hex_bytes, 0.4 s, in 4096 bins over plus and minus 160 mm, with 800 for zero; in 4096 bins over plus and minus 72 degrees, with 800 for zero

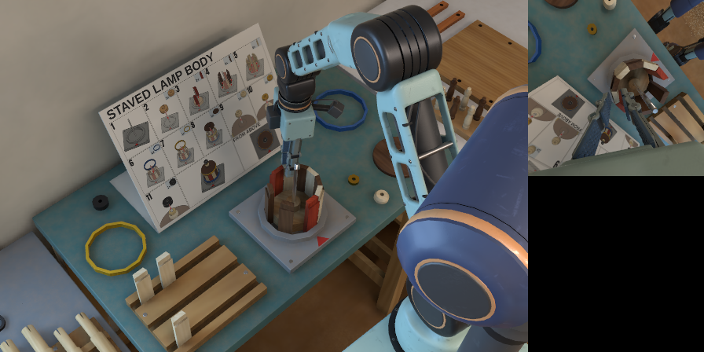R 66 1090 897, -1 100 -1, 22 0 -98, 24. Base. Camera 2028, 1 78 62, 100 -1 0

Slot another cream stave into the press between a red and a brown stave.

7F380B78A800800800D32800800800
